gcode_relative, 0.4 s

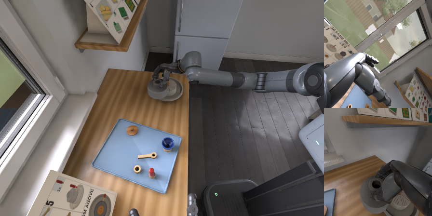R 549 -546 1053, 49 21 -84, 38 -92 -1, 40, tips 16 18 124, 26 74 125, 6 74 125, -13 42 57. L 585 45 1273, 14 -99 4, -99 -14 -1, 96, tips 17 13 122, 29 -106 124, 6 -107 125, -18 -107 121. Camera 598 85 1653, -7 -60 -79, -100 10 1

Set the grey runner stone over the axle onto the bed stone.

T1 G91 G1 X-51.2 Y-74.0 Z6.8 A-0.5 B0.3 C-1.8 S25.0
T1 M100 (thumb) 1.3 0.7 0.1
T1 M100 (ring) -0.2 1.3 -0.6
